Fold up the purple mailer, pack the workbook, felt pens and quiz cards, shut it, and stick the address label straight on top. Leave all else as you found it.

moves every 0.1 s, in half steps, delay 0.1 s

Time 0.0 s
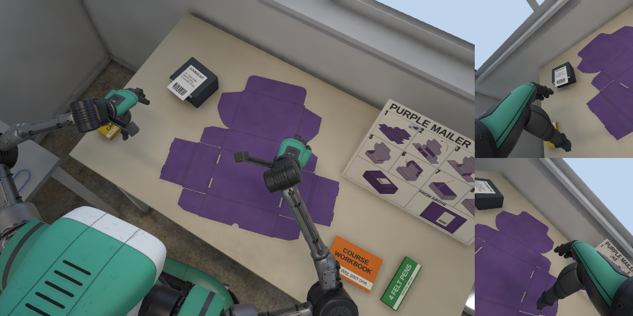C569 R528740341500600500539500592096t515488623i521606624m504606625r487607622l472604602e550737254 L427741376499600499461499408096t515512623i521394624m504394625r487393622l472396602e341730347

hold
R500492498 L500492498
R497476496e493496509 L497476496502500500500e510502503
R497456496502500500500e488490514 L497456496e518498501
R497442496e484480514 L499442496e524488499
R499446496e484472512 L500446498e522480497
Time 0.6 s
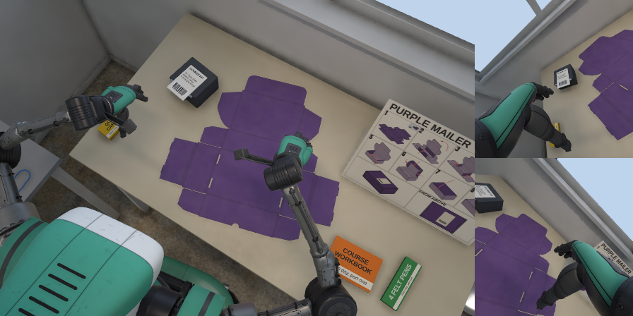C569 R527734341500600501538500592096t515488623i521606624m504606625r487607622l472604602e549736256 L427735375500600500461500408096t515512623i521394624m504394625r487393622l472396602e343729347

R500454500e485470508 L500454500e517478493
R500462502e486470504 L500462502e511476492
R500464502e486472504 L500464502e511478492
R500466502e485476506 L500466502e515484492
R500478502498500500500e484482502 L500476502498500500500e513488490
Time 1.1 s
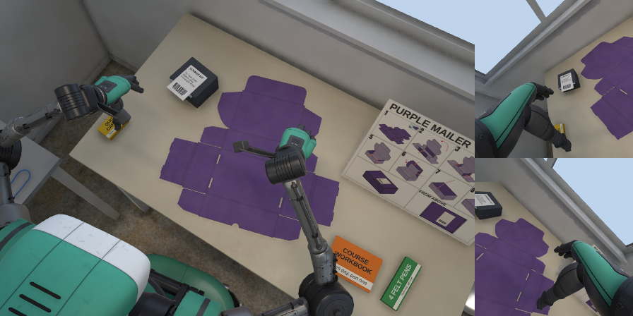C569 R527723341500600500539500592096t515488623i521606624m504606625r487607622l472604602e545728258 L427724375500600500461500408096t515512623i521394624m504394625r487393622l472396602e347724346

R502492502e486494504 L502492502e511502492
R500504502 Le508508497
hold
hold
hold
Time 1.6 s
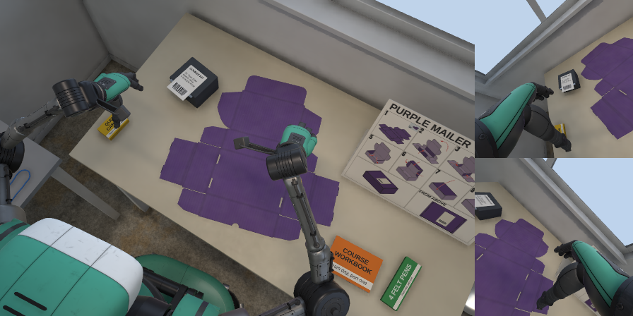C569 R528721341500600499539501592096t515488623i521606624m504606625r487607622l472604602e543727258 L427722376499600499461499408096t515512623i521394624m504394625r487393622l472396602e349723344

hold
B500497501
R500498498 B499489504
B499477507
B498465511
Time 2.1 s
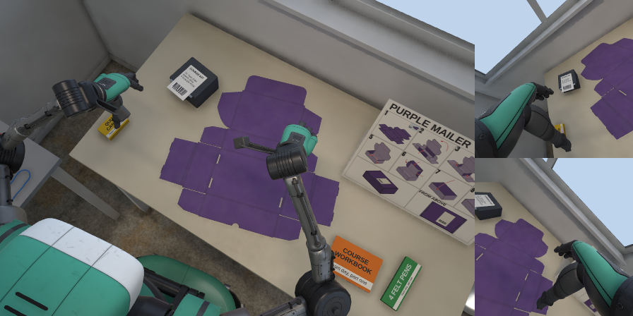C569 R528721341500600499538500593096t515488623i521606624m504606625r487607622l472604602e544727258 L428722375500600499461499408096t515512623i521394624m504394625r487393622l472396602e350723344

B498456513
B498449516
B498444517
B498442519
B498444518
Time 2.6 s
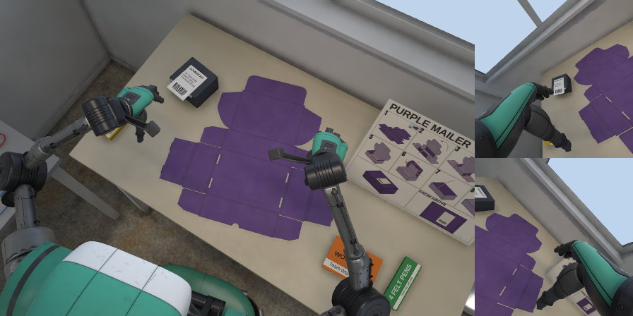C569 R546721336500600500533500594096t515488623i521606624m504606625r487607622l472604602e564727255 L444722365500600499466499406096t515512623i521394624m504394625r487393622l472396602e366723331

B498447517
B498453514
L496500501 B498462512
B499473509
B499484505
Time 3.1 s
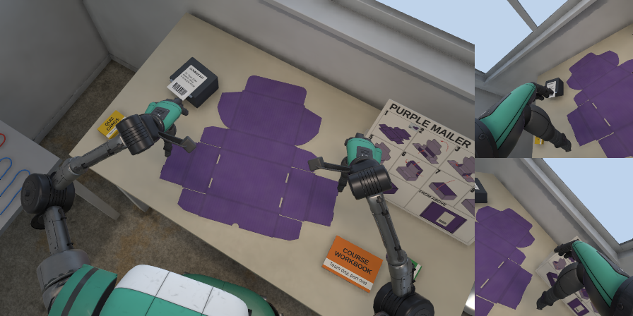C569 R564721333500600500528500596096t515488623i521606624m504606625r487607622l472604602e586727252 L460722356499600500471499404096t515512623i521394624m504394625r487393622l472396602e384723317

hold
hold
hold
hold
hold
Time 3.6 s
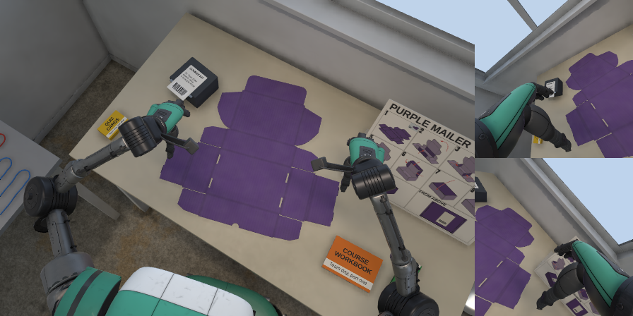C569 R564721333500600500528500596096t515488623i521606624m504606625r487607622l472604602e589727252 L461722355500600499472499404096t515512623i521394624m504394625r487393622l472396602e387723315

hold
Ri499500500m500493500r500499500
Ri497500500m500467494r500480501l501492504
Ri495500500m501444473r501448487l503463506
Ri495500500m502449457r502437457l507439486
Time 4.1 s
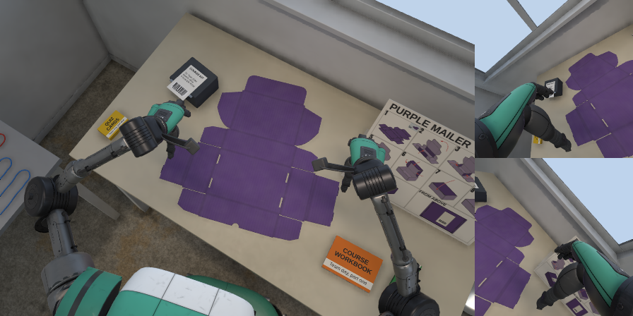C569 R564721333500600500528500596092t515488623i519606624m504584623r487594623l472599605e589727252 L461722355500600499472499404096t515512623i521394624m504394625r487393622l472396602e387723315

Rm501472460r502458447l506446460
Rm501492478r502485460l505473455
Rm501498493r501499487l501496473
Rm500499495r500500498l500500491
Rr500500498
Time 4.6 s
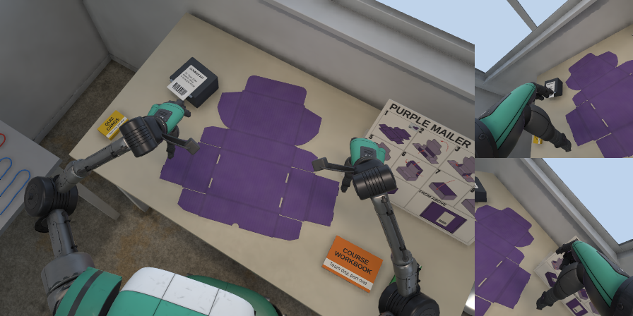C569 R564721333500600500528500596072t515488623i515605624m506544578r490540569l479539564e589727252 L461722355500600499472499404096t515512623i521394624m504394625r487393622l472396602e387723315

Rr500500498l500500498
Rm500500499r500500498
R498504498500498500500t500503501i500492502r500500498l500501497 L502504500500502500500t500498501i500502501m500503500r500503500l500502501
R488530488504486497500t500508502i500486502 L516522500500516500500t500492501i500508501m500508500r500508500l500506503e487498494
R478560477507472495500t500511501i500484497 L530544498500530500500t500494501i500507501m500501500r500506500l500504502e482504490
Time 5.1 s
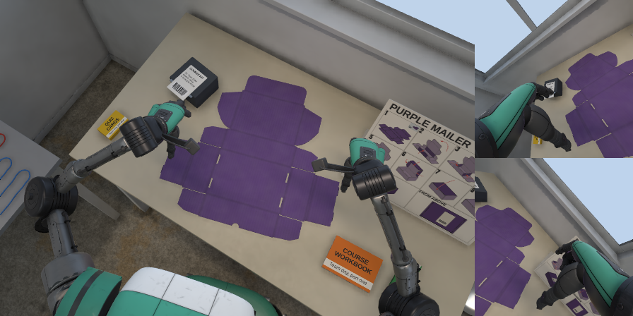C569 R564722332500600500526500596068t515489623i515601625m506543575r490540567l479539560e589727252 L461723355500600499470499405096t515511623i521396625m504395625r488395622l472397603e387723315

R473576469509464493500t500511501i500488494 L538556497500538500500t500490502i500505501m500504500r500507500l500505503e486516490
R471578468509462493500t500509498i500491489 L542558496500540500500t500498500i500501500r500502500l500497498
R471578470509464493500t500509493i500496492 L542558498502540500500t500496500i500504500m500505500r500505500l500501500
R469582470509464493500t500511486i500497493 L540560498502540498500m500505500r500503500
R469584468509462495500t500511495i500495499m500500499 L540560498500540498500t500497500i500501500m500502500l500504503e509540495
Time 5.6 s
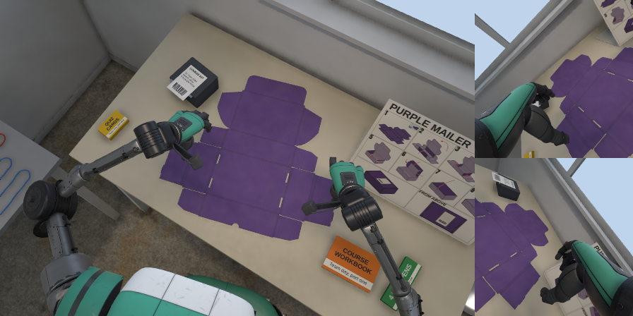C569 R557741325506599508496492600042t516507621i515582615m506543575r490540566l479539560e594734234 L471737355499600500441499420083t515501625i521405626m504402625r488404622l472400604e385727314

R469584466509462495500t500499500i500499498 L540558498500538498500t500485501i500507501m500505500
R469588466509464493500t500500497 L540558496500538500500t500498500i500501500m500501500
R469588466509464493500t500504497i501497499r500500499 L540558496500538500500t500491500i500505500m500503500
R467592466509464493500t499500497i500501500r500501500 L540558498500540500500t500508499i500497499m500499500
R469592466509462493500t500501500i500498499 L540558498500540500500m499500500
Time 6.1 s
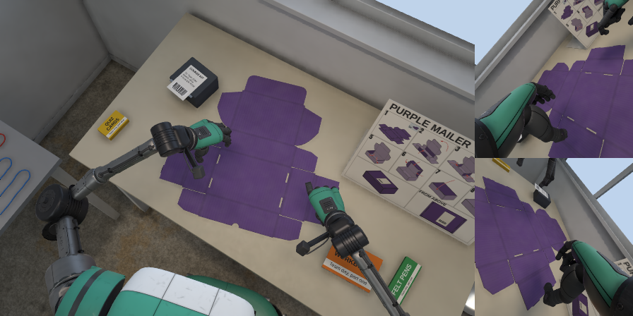C569 R549763318508598518463486592032t516514614i516579612m506543574r490540566l479539559e596731215 L481752354499600499417499444070t515493625i521409626m504406625r488405622l472404607e389736313

R467594464507462493500t499498497i499503499r500500501 L540558498502540498500m500499500
R469588466507466495500t500500497 L540560498502538498500i500498500
R478558477506478497500 L540558498500538500500i500499500
L540558496500540500500
R500502500 L540558496500540500500
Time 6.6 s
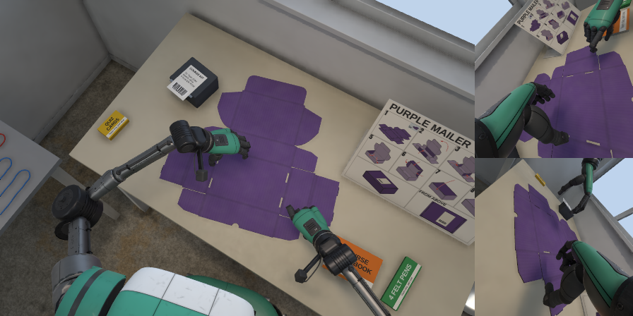C569 R542782311507596526440483578035t515513611i515581611m506543574r490540566l479539559e596727208 L492767354499600500403499477080t515500624i521406625m504405625r488405622l472404607e396742313

L540558498502538498500
L540558498502538498500
L538554499500536500500
L524536499500524500500
L510512499
